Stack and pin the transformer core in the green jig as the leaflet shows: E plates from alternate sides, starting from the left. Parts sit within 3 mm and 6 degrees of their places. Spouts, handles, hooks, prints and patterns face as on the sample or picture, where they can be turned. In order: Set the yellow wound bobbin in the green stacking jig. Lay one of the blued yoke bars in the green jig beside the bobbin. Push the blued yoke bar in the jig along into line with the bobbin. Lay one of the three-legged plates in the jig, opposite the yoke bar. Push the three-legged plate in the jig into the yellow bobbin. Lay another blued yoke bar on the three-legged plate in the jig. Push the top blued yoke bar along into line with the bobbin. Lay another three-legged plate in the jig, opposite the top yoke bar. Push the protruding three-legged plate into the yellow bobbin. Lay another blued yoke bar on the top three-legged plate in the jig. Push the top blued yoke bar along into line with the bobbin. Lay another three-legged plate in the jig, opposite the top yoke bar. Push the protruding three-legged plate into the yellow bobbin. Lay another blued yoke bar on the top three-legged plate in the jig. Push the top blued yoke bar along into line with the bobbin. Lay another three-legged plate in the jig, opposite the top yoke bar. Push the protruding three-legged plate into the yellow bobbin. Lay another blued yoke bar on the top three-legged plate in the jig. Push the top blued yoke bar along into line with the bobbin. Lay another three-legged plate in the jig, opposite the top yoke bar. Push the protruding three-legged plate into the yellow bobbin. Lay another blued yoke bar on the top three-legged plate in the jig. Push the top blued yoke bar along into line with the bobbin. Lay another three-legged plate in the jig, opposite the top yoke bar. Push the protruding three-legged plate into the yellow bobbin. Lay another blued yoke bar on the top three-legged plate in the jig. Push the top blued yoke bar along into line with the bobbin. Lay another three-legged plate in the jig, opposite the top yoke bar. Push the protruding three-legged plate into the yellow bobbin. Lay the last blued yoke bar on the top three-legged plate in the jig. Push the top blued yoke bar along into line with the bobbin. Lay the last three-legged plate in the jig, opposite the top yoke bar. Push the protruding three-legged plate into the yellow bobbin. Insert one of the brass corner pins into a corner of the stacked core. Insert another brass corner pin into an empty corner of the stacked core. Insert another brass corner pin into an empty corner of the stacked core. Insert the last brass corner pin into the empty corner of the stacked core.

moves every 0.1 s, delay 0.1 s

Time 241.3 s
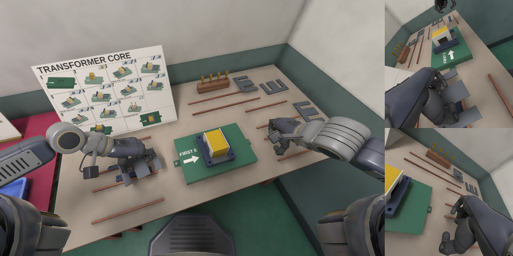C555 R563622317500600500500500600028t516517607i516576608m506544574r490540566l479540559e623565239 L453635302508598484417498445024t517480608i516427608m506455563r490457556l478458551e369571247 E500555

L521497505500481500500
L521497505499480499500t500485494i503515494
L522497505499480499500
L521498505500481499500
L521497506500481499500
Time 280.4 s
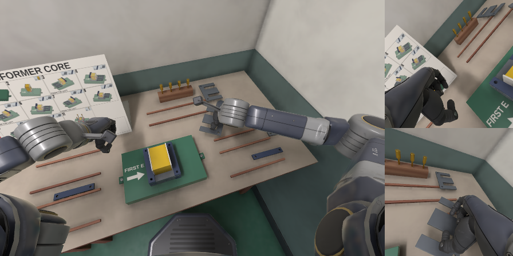C555 R514634345479598505524500597024t517520607i517572609m506545563r490542556l478542551e595582296 L428622318500600500500500400016t517475606i517431608m507456574r490460566l478461560e368564239 E500555

R472496462500482500500e496498504
R472496462500481500500e495498505
R471496462500481500500e493499507
R471496462500481500500e490498509
R472497464499482501500e488501508
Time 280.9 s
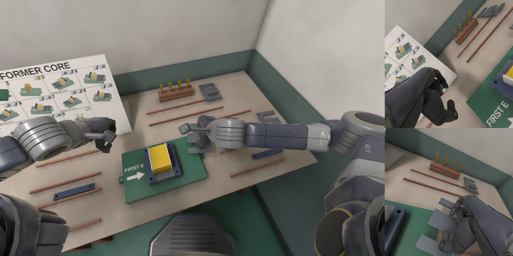C555 R498632324479598498489500599024t517520607i517572609m506545563r490542556l478542551e591582299 L428622318500600500500500400016t517475606i517431608m507456574r490460566l478461560e368564239 E500555

R475499467499484501500e487501508
R480501473500488500500e487501509
R484502480500491500500e488502507
R492501489e493502503
Re499500501
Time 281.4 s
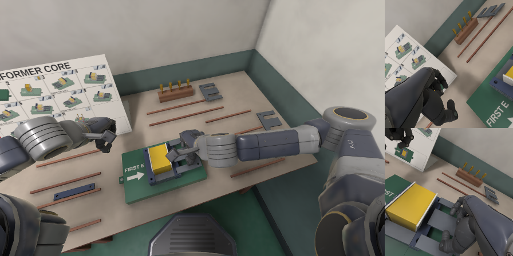C555 R488633311480598493469501595024t517520607i517572609m506545563r490542556l478542551e585583303 L428622318500600500500500400016t517475606i517431608m507456574r490460566l478461560e368564239 E500555

R501499499
hold
hold
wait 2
R501499500
hold
